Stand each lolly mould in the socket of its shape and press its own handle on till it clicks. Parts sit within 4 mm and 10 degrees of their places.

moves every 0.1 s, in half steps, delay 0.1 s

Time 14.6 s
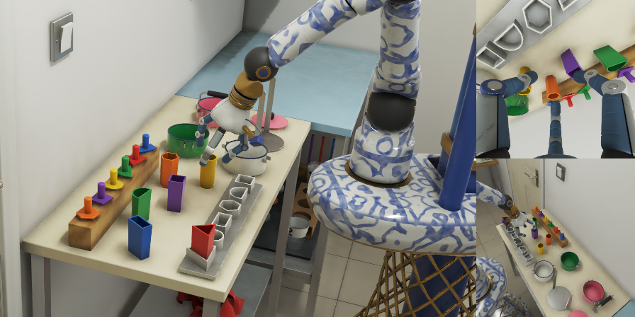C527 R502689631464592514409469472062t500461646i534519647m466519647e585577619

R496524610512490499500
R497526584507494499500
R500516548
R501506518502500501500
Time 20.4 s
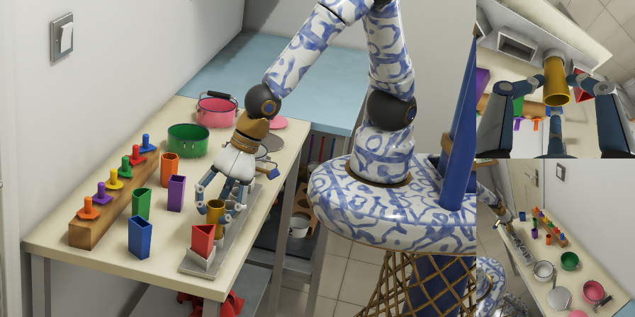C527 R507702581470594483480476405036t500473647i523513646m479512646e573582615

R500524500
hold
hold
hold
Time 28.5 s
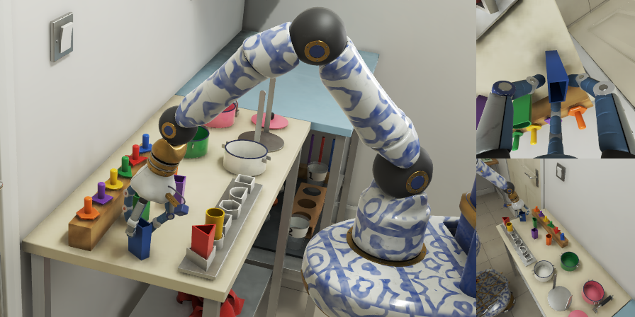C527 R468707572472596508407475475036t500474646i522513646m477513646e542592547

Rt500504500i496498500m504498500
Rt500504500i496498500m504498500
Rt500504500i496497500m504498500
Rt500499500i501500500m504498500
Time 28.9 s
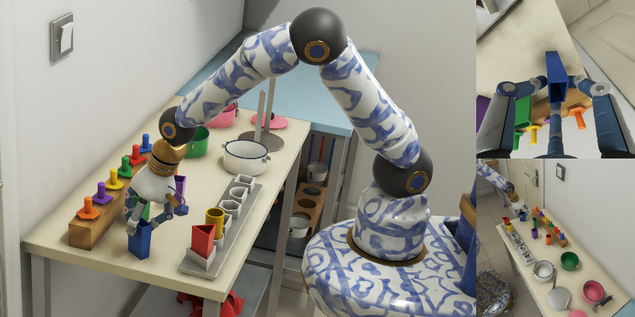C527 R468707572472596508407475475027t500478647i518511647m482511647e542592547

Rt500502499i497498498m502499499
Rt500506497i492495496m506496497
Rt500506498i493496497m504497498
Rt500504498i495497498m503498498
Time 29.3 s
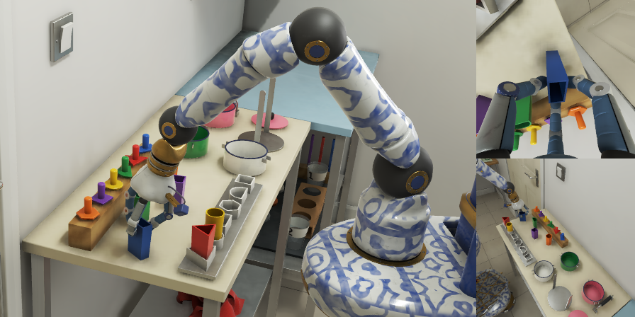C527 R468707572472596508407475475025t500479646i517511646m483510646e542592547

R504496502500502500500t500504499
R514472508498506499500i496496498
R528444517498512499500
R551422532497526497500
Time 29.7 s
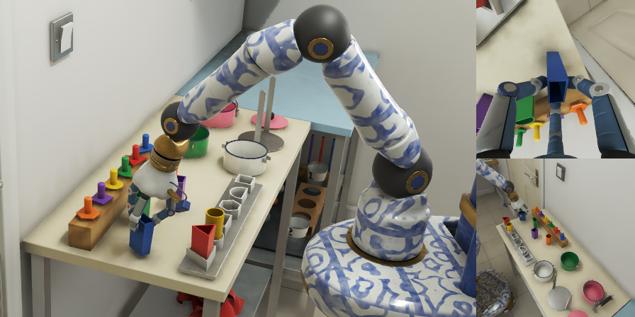C527 R471701574472596509406475479025t500479647i518511646m483510646e546588547

R572416544498542495500t500505498i495496498m504498499
R588418553499558493500t500506497i494495497m505498498
R595424558499566493500e577466491
R601438563501570494500
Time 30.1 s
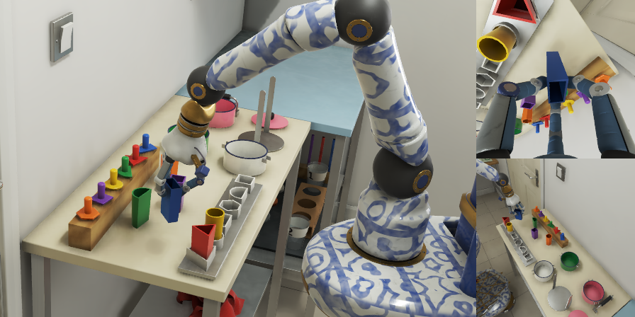C527 R488684584480597516404478516024t500479646i518511646m483510646e563579547

R603460564502572496500t500505498m504497498
R597504561505568498500
R586546552505558498500
R555572534505542498500
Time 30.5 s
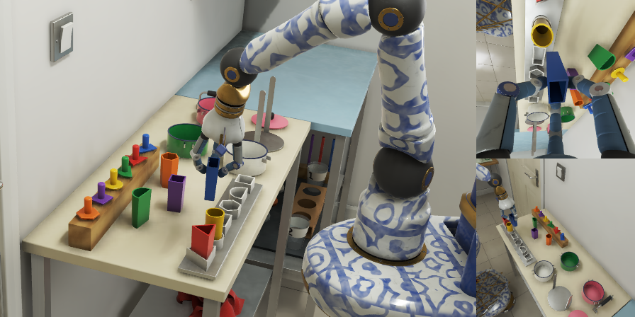C527 R509684597490597524421478557024t500479646i518510646m483509646e571577547

R528578517505528498500
R510552507503514499500
R504518502
hold
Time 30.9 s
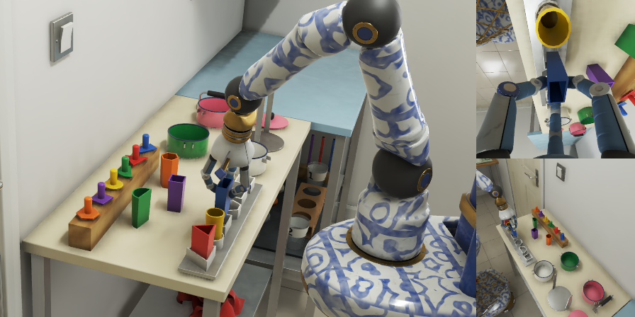C527 R512695599494596527429477566024t500479646i518510646m483509646e563580543

hold
hold
hold
R501512503497500501500
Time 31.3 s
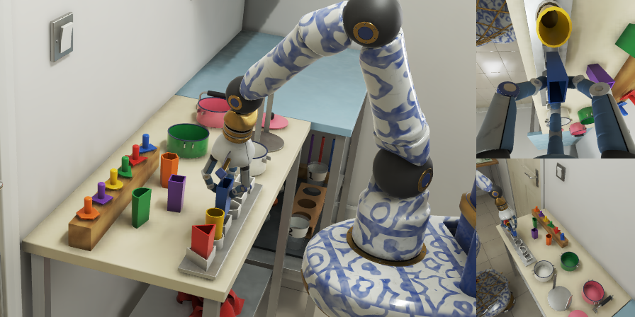C527 R512695599494596527429477566024t500479646i518510646m483509646e563580544

R502524505496500500500
R501532507496500500500
R501536503
R502536501
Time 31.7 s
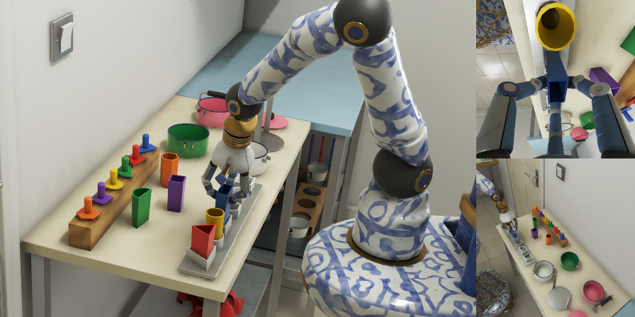C527 R513701600494597524429479567024t500479646i518510646m483509646e558582546

R502530501
R500518500
hold
hold
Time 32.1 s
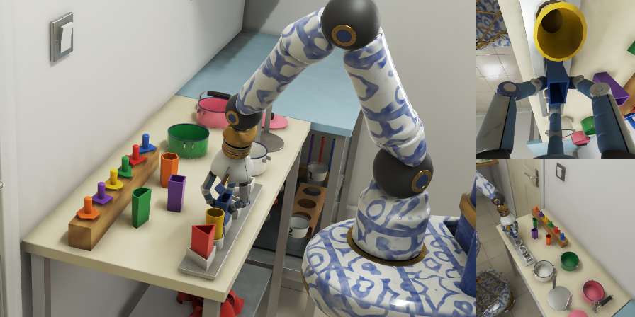C527 R513705600494597524429479567024t500480646i517511646m484509645e555583547

R500502500t500503499i496495498m503499499
R500500500t500501500i499498500m501500500
R500498500t500499500i501500500m499500500
Rt500499500i501501500m499500500
R500498500t500498500i501501500m498501500
R500494500t500497500i502501500m498501500
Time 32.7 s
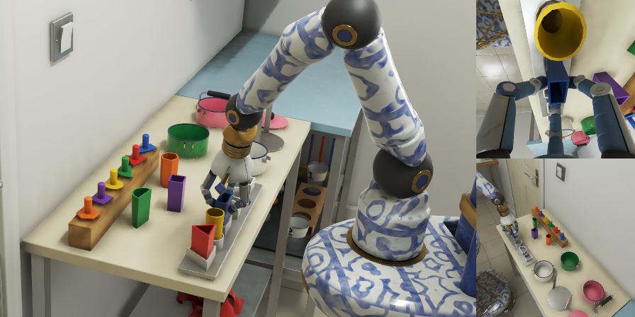C527 R513705600494597524429479567027t500478646i519512646m482510646e555583547

R500476500t500494500i506503500m494503500
R497458501500496500500t500488500i511505500m489506500
R486436511498484504500t500485501i514507500m486508501
R469426525499470506500
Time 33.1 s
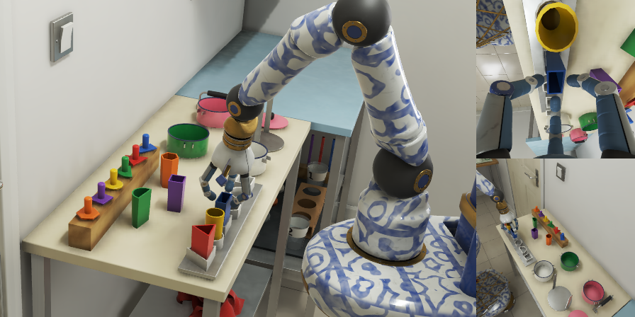C527 R511697601491597523426478563048t500467646i528517646m473515646e562580548

R447444544501454512500
R428474557503444517500t500498500m497502500
R418500564507440519500
R420514565509442519500m499501500
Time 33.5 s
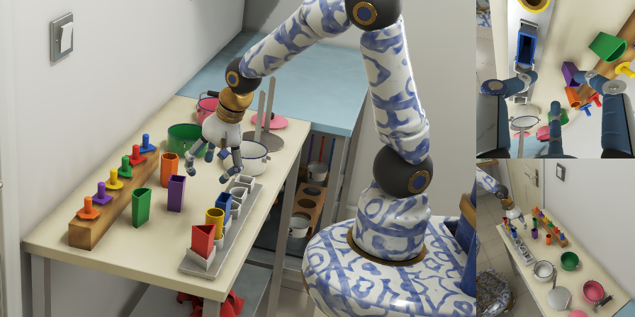C527 R497689611474595519410469532062t500461647i534520646m467519646e563578560

R431522555508456517500
R449522541506474511500
R471514520
R489506506
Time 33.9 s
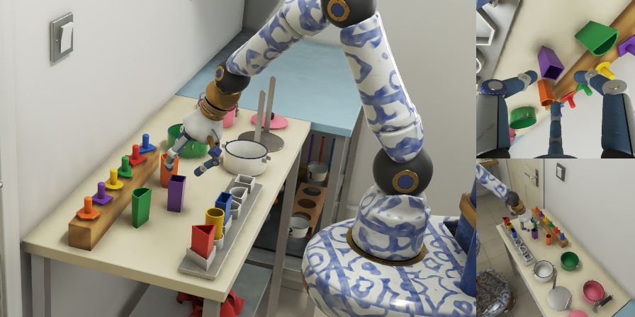C527 R486693620463592516408461510063t500461647i534520646m466520646e556582571

R500500500499500502500
hold
R500500500
R498504499t500503500i498498500m502499500
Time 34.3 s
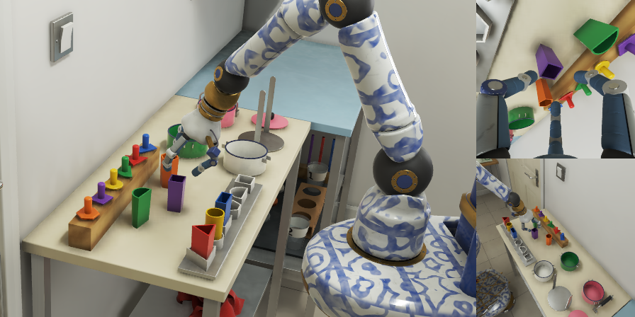C527 R486693620463591516409461510063t500461647i534520646m466520646e556582571

R497516501500498500500t500505500i496497500m504498500e486508502
R497532503t500505500
R497548501t500504500i496498500m504498500
R500554500t500504499i496498499m504497499
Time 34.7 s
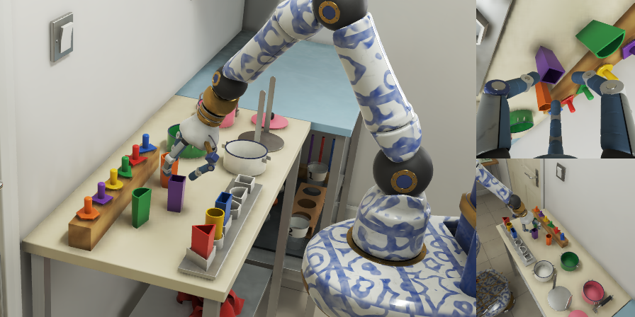C527 R485699620463591515408461510053t500466647i530517646m470518646e552584573

R502550501t500501500i499499500m501499500
R502540501
R500522500i500500501
hold
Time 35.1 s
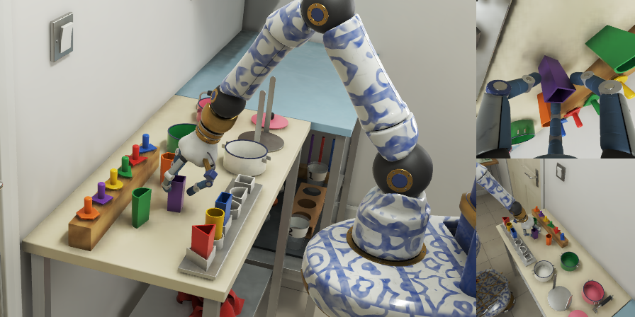C527 R485708620463591515408461510050t500467647i529517646m471516646e549587579

hold
hold
Rt500505500i495497500m504498500
R500500500
Rt500505500i495497500m504498500
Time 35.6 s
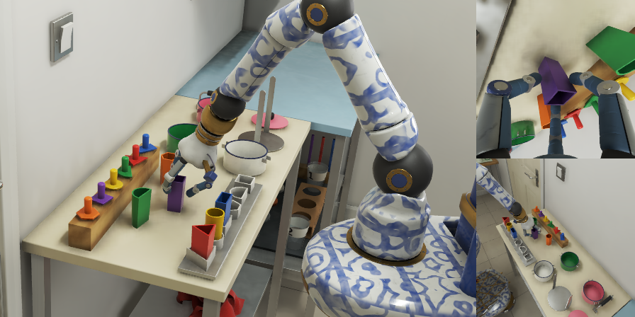C527 R485708620462591515409461510044t500470647i526515647m474515646e549587579

Rt500505500i495497500m504498500
Rt500505500i495497500m504498500
Rt500505500i499500500m499500500
Rt500503499i495497498m504498499
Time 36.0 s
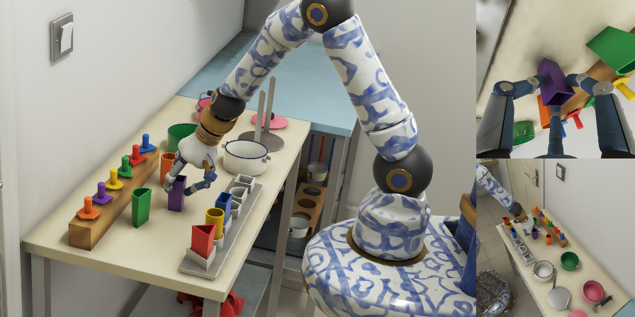C527 R485708620462591515409461510038t500474647i523513648m475514647e549587579

Rt500505498i491495496m508496497
R500500500t500503498m509495497
Rt500505498i491496497m509495497
Rm509496497
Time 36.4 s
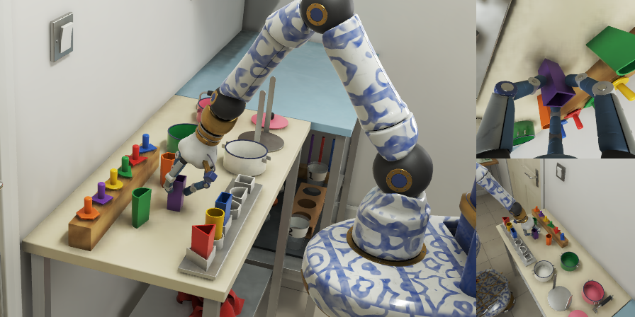C527 R485708620462591515409461510035t500475646i522512647m476513646e549587579

hold
hold
R514480508i491497497
R530462520
R558456537500504500500
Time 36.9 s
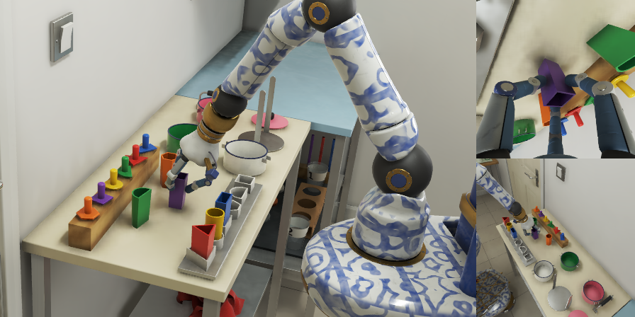C527 R488704622462591515409461510035t500476646i522512647m476513646e552585578

R581460554499506497500
R594466564499506497500
R598472564499508497500
R600478565497508497500
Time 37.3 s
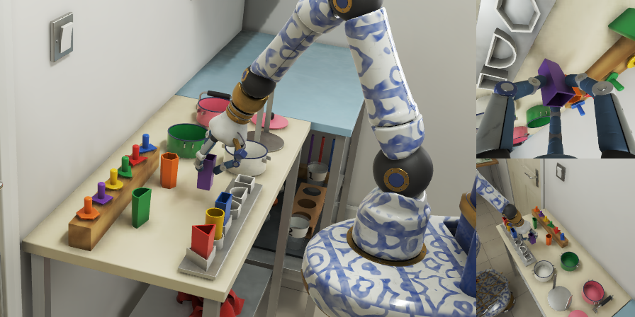C527 R507697634464592517409462514035t500476646i522512647m476513646e564580581

R597484563497508497500
R583496555
R563506541m509498497
R533506524
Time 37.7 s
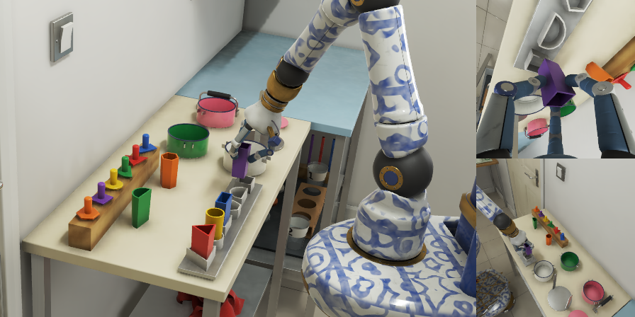C527 R524695645465592516409463518035t500476646i522512647m476513646e570579585

hold
R500500500501502498500
hold
R500500500
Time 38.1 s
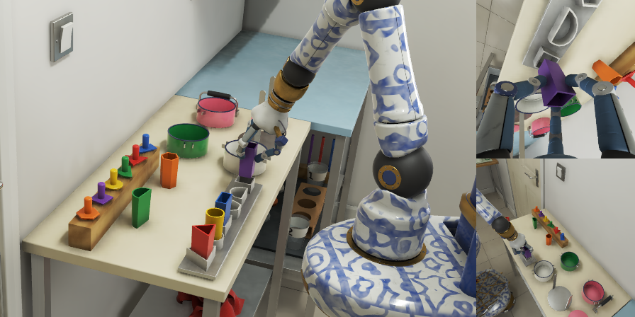C527 R525696646466593517409463518035t500476646i522512647m477514646e570579585

R500502500
R499506497499502502500i490498497
R499512497
R501516498499502502500
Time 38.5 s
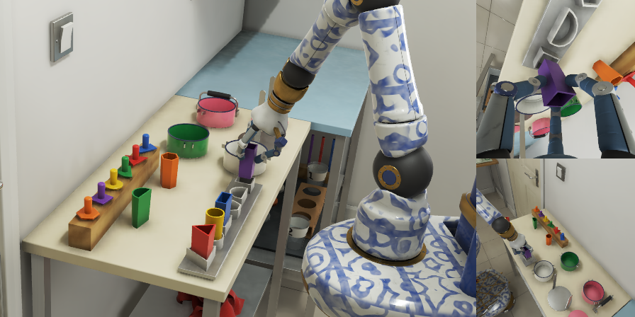C527 R525697646466592517409463519035t500476646i522513647m476514646e570579586

R501522498
R498526499
R500530500e485512519
R500528500
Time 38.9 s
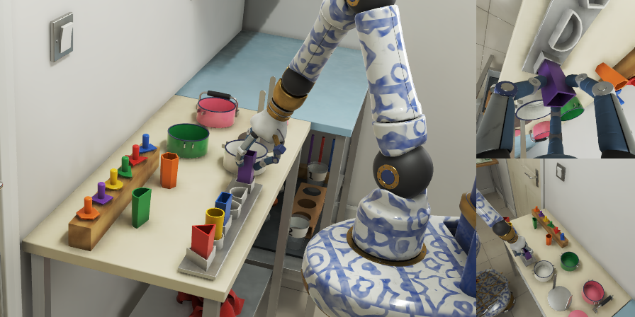C527 R525702646466592517409463520035t500476646i522513647m476514646e568581590

R500524500
R502514501
hold
hold
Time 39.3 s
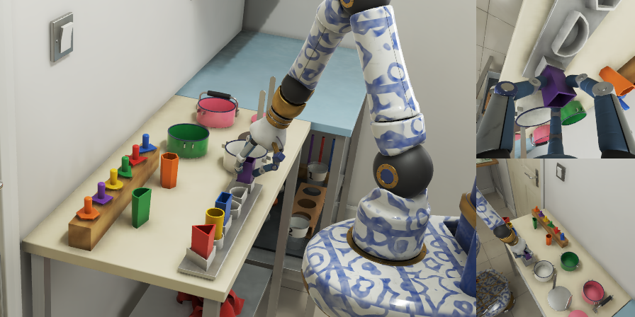C527 R525705646465592517410462520035t500477646i522514647m476514646e567582592

hold
R500500500t500501500i495498499m505499499
Rt500499500i499500500m501500500
R498498499i501500500m499500500
Rt500498500i501501500m499501500
R500496500t500498500i502501500m498501500
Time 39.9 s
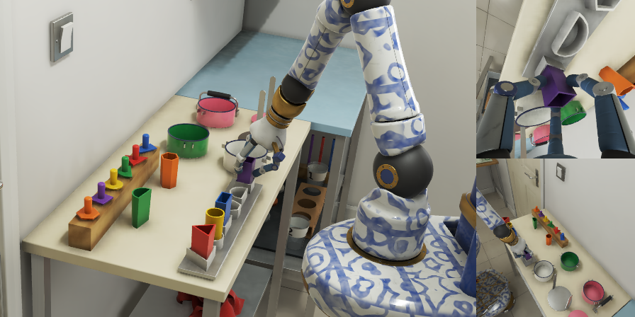C527 R525705646465592517409462520038t500476646i523514647m475515647e567582592

R500492500t500497500i502502500m498502500
R500470500t500491500i508504499m493504499
R497444501497500501500t500488500i510505499m491505500
R488412501495508502500m494503500
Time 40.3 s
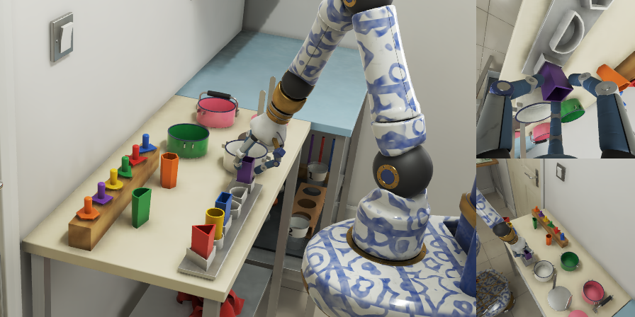C527 R525699646465592516410462520052t500467646i529517647m469518646e569580587

R473392501488520503500t500494500
R440402501482530505500
R408434505478538505500
R382478504476544505500
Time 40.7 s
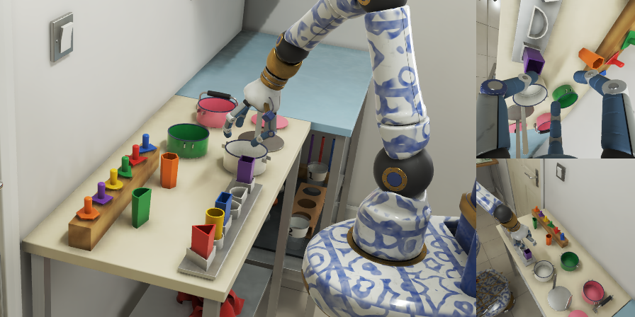C527 R514680646465593513417463542062t500461646i534520646m467519646e569577580

R371514503475546506500
R374544502475544506500
R382558504478540505500
R401560501484530506500
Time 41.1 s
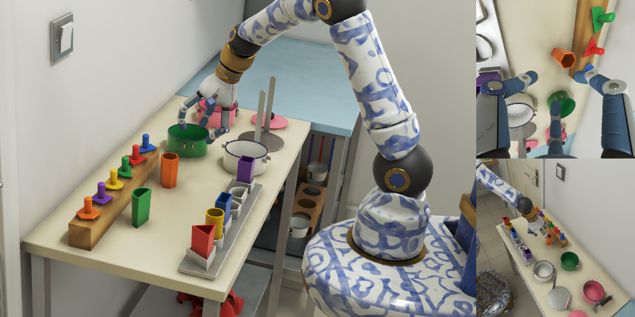C527 R488687647466594507436471571062t500461646i534520646m467519646e550588584

R425552501491518505500
R460532502497508503500
R485514500
R498502499
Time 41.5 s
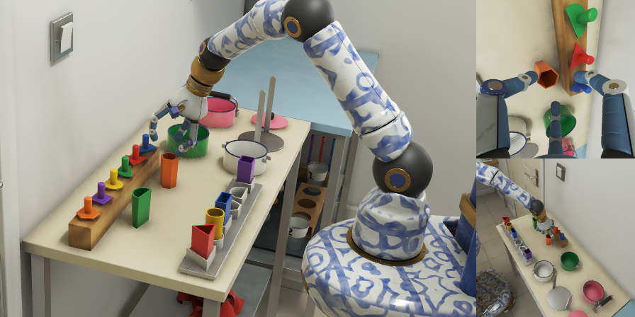C527 R478694647466594506442474577062t500461646i534520646m467519646e542595587

hold
hold
hold
R502514501t500504500i496498500m504498500
R504530500
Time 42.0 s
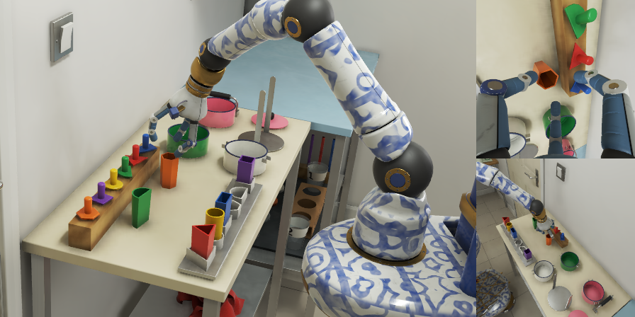C527 R478694647465593506442473577062t500461646i534520646m467519646e542595587

R504546500t500504500i496498500m504498500
R502552501t500501500i499499500m500499500
R500548500t500503500i496497499m504497499
R500538500t500501500i499499500m502499500e488516508
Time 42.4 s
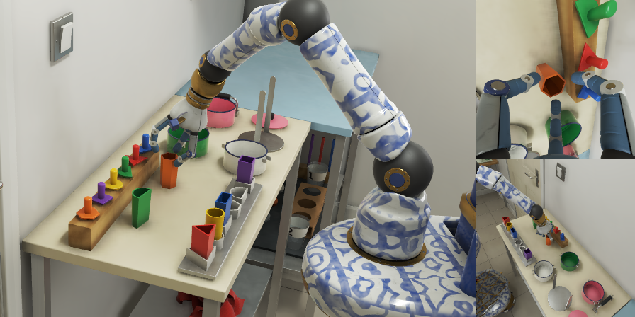C527 R478704647465594506442473577053t500466646i530518646m470517646e539598590

R500520500t500501500i498499500m503499500e492510503
R500506500t500505499i494496499m507497499e497504501
Rt500501500i499500500m501500500
Rt500504500i495497499m505497499
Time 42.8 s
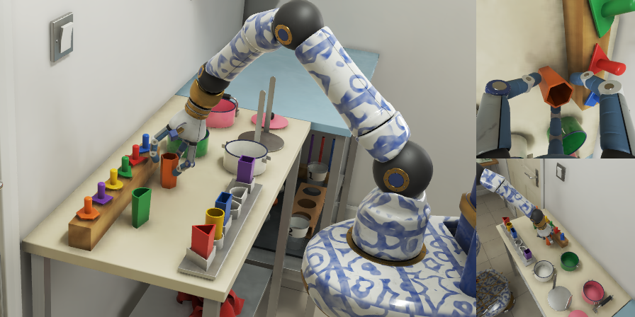C527 R478708647465593506442473577044t500469646i526515646m475515646e538600591

Rt500500501i500500501m500499501
R500500500t500503501i497498501m503498501
R500502500t500504501m503498501
R500502500499502502500t500505500i496498500m504498500
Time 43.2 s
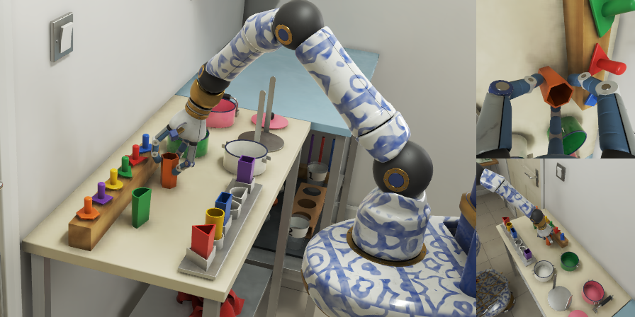C527 R478708647465593506442473577040t500471647i525514647m477513647e538600591

Rt500501500i495497500m501500500
R500500500500500500500t500503498i495497498m504497498
Rt500506498i492495497m508495497
Rt500505499i495497498m506496498
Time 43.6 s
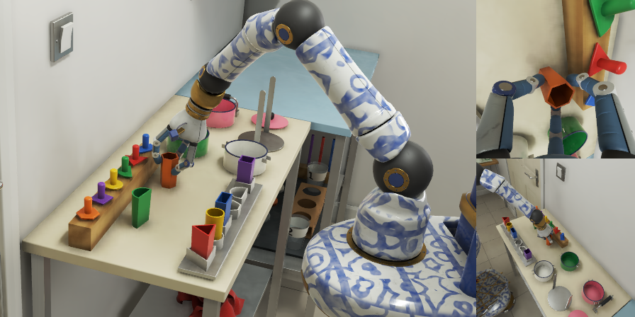C527 R478708647465593506443473578037t500473647i523513647m478513647e538600591

Rt500504499i496498498
Rm505497498
hold
R503496497
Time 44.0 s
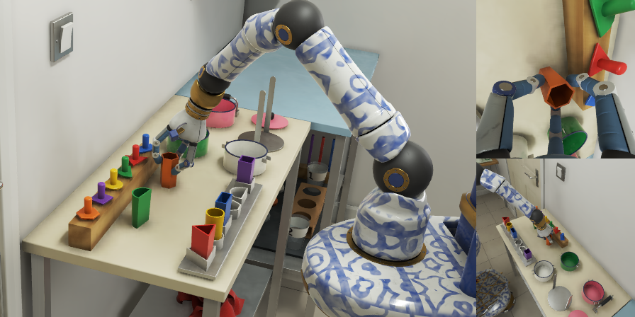C527 R478708647465593506443473578036t500473647i523513646m478513647e538600591

R514480489500498500500
R529462476500492500500
R554454452501480498500
R576458433499470497500t500505498i495497498m506496497
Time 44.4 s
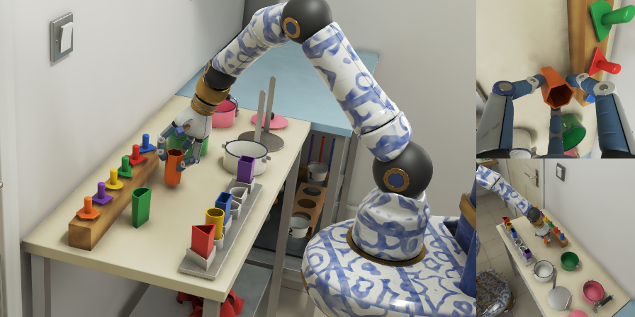C527 R485702642465593504438473573036t500473647i523513646m478513647e545593588

R587466423499462497500i494497498m507496497
R591472420499458497500t500506498i494496498
R592476418498456499500
R591482420498460499500
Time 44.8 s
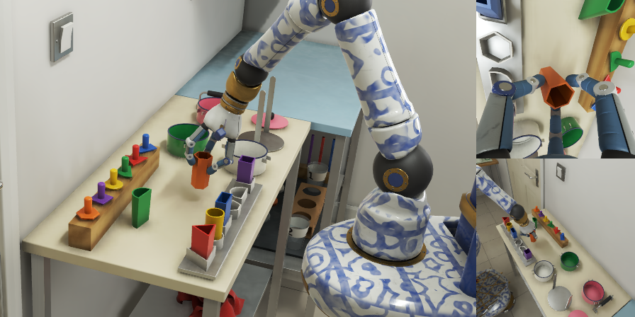C527 R503695625465594495419473553036t500473647i523513646m478513646e561581582

R579494432498470499500
R559504448496482498500
R534506469496490498500
hold
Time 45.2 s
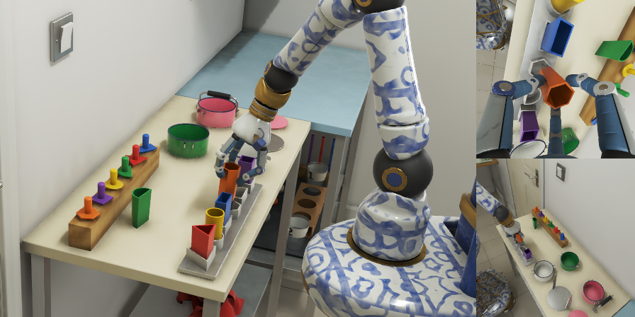C527 R516695614466593489412473540036t500473647i523513646m478513646e571577578

hold
hold
hold
R500508500500500496500
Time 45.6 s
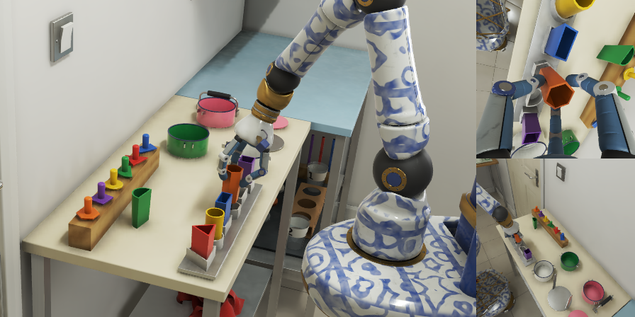C527 R516695614467594488412474540036t500473647i523513646m478513646e571577578

R502516501501502492500
R502520501
R502522501
R500528500
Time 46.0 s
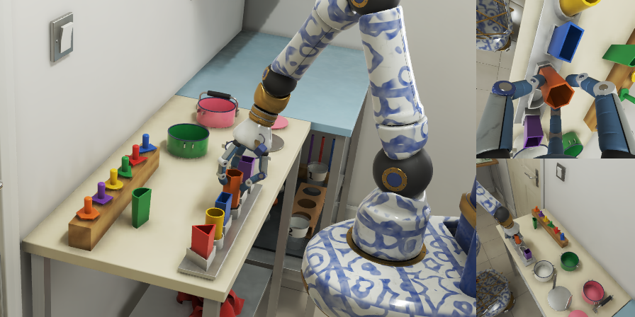C527 R517699614470595489411477540036t500473647i523513646m478513646e568578580

R500530500
R500528500
R501524498
R500514500
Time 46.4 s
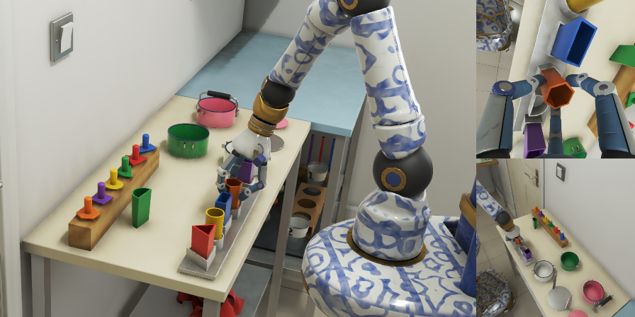C527 R516705614470595489411477540036t500474646i523513646m479513646e564580583

hold
Ri493497498m505494498
hold
Rt500504499i494498499m504496499
